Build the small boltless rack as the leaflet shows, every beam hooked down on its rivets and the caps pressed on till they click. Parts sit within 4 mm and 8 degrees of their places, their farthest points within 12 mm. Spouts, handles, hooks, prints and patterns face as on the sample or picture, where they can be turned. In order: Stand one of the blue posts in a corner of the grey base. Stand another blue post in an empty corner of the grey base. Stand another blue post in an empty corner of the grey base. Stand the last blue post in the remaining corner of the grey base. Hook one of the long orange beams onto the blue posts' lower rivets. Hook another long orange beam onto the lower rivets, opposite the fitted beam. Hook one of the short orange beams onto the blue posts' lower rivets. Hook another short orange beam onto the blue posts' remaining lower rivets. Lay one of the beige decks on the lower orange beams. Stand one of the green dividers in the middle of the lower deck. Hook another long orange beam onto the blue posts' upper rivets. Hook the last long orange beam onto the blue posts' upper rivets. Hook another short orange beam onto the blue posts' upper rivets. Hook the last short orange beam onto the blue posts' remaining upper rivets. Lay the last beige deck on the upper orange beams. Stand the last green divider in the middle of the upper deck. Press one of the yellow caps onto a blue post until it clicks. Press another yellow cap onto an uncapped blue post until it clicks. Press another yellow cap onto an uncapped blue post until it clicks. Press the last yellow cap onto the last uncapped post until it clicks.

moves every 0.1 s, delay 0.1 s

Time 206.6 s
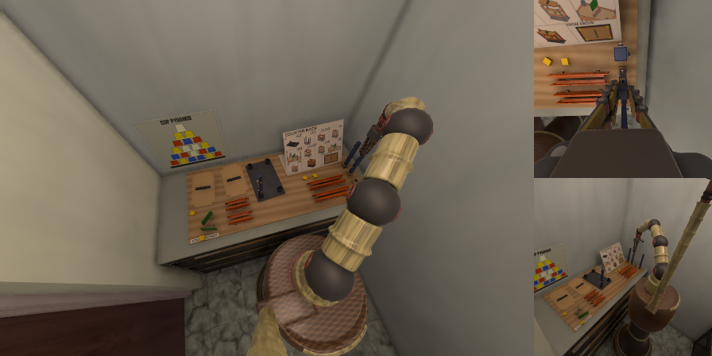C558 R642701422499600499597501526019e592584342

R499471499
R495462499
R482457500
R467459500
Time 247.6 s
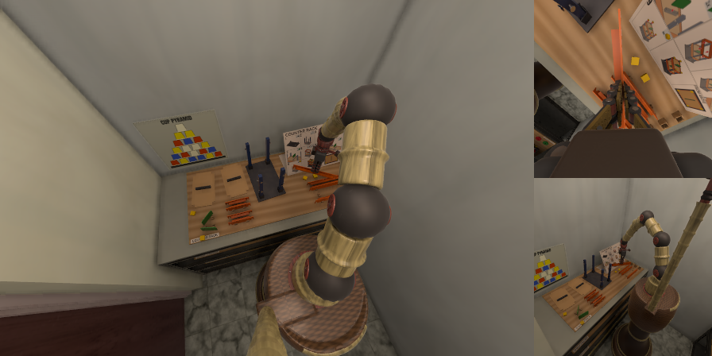C558 R568714402502600495537504593002e555565338

R462482515499519499500
R462484515499519499500
R462485515499520499500
R462486516500520499500
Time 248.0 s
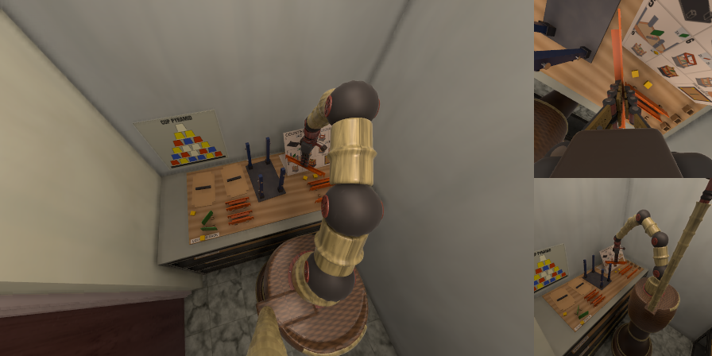C558 R553708409503600493561504579002e547564339

R462489516500519499500
R462493515499519499500
R462496515499519499500
R464506515499519498500
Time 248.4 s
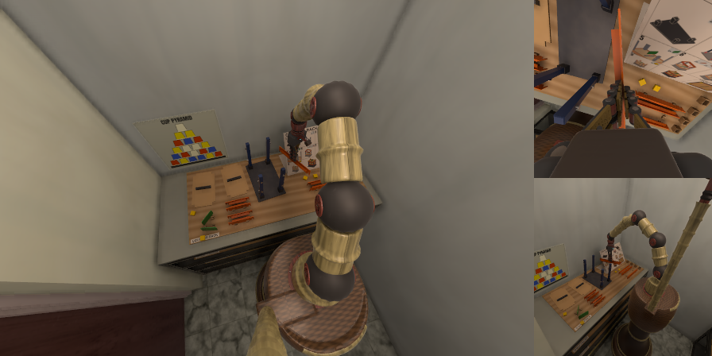C558 R535704417503599490583503556002e537568343

R467516513500517498500
R475525508500512499500
R483529501501506500500
R490523496501502501500
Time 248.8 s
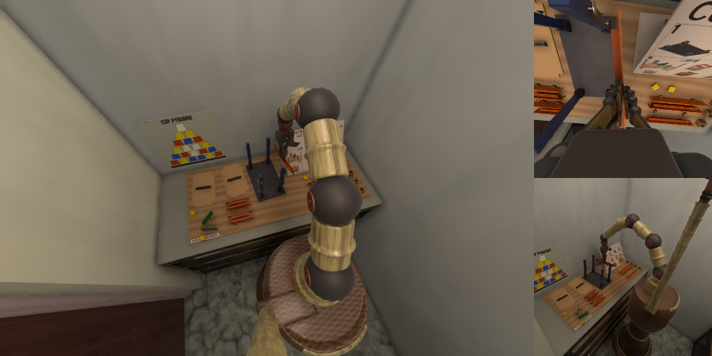C558 R524710421504599488592501539002e532574347

R492513494
R495503496
hold
R501499499
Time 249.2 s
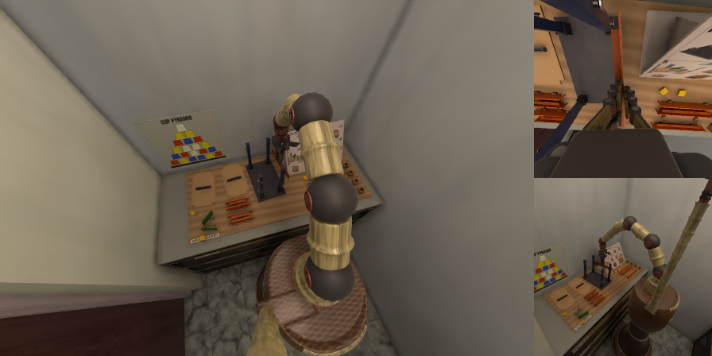C558 R520717420503599489593501537002e529578349

hold
hold
hold
hold
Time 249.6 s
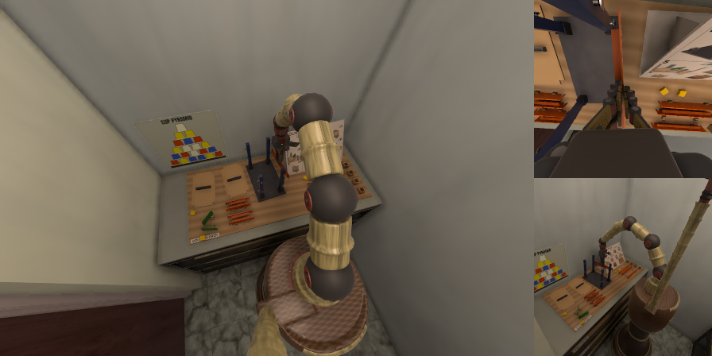C558 R520718420503599489593501537002e530578349

R502498498
hold
hold
hold
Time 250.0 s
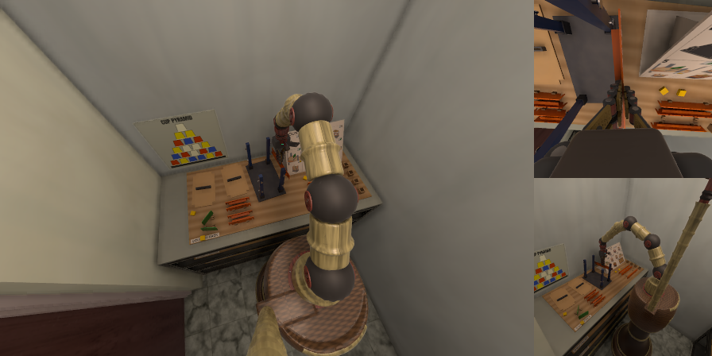C558 R520718420503599489593501537002e530578349

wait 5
R499498499
R497499499
R495499498
R494498497
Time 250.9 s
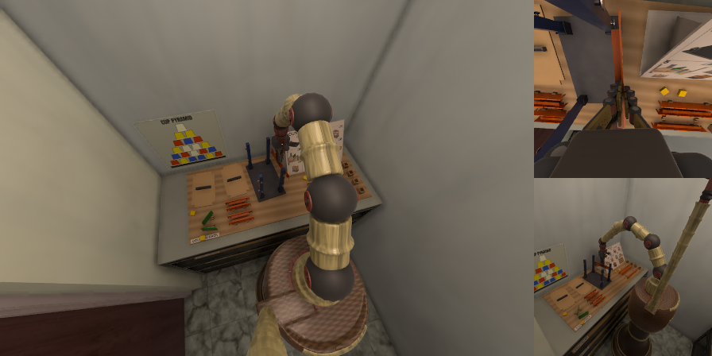C558 R519718420503599489593501537002e529578349

R495498498
R496498499
R495499499500502500500
R493499497500503500500
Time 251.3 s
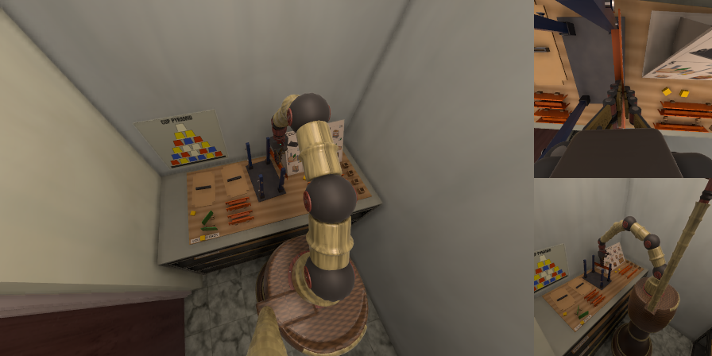C558 R517718420503599489593501537002e528578349

R494501495502503500500
R497503495504502501500
R499505496506501503500
R501507497508500503500
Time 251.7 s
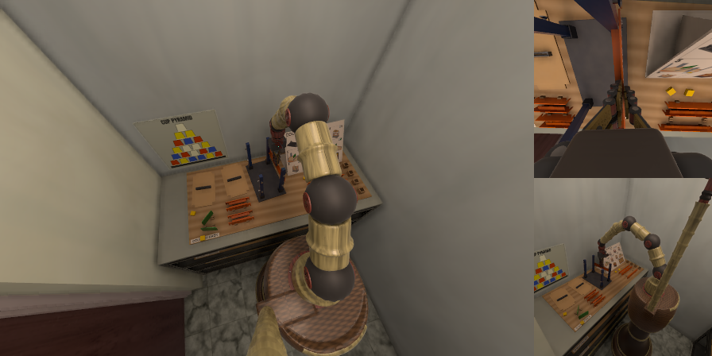C558 R515720418502600493594501533002e527577348

R501509497506500502500
R500509499
R500509500
R500510498
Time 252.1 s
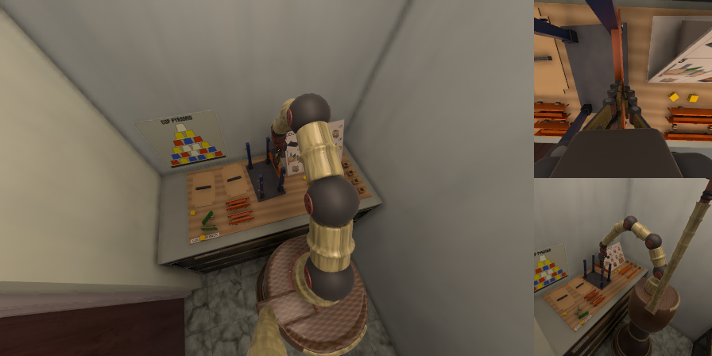C558 R514724419499600499594501533002e528577348

R500509497
hold
hold
hold
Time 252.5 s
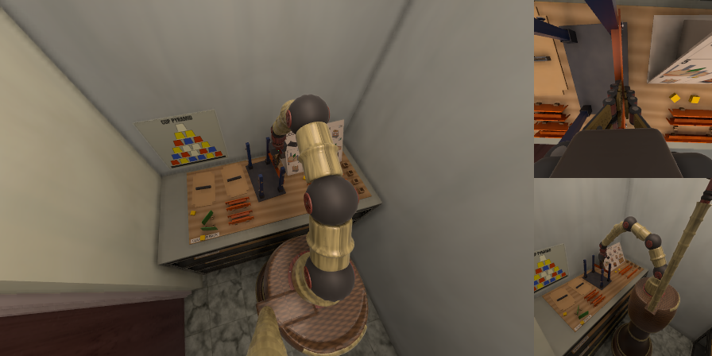C558 R514725419499600499594501533002e527578349

R501513497
R500521497
R501519494
R503512490
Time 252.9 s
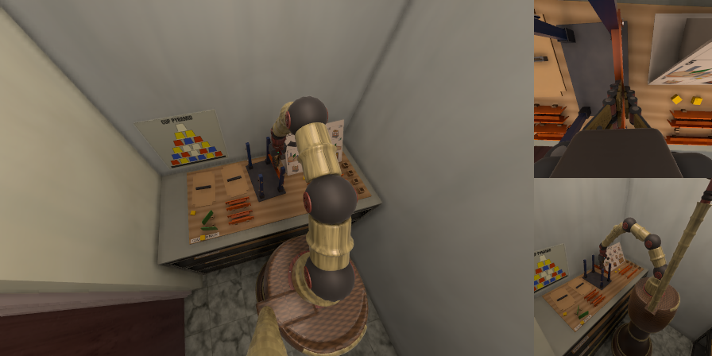C558 R514727420499600499594501533002e527581350

R504512486
R505512482
R506512481
hold
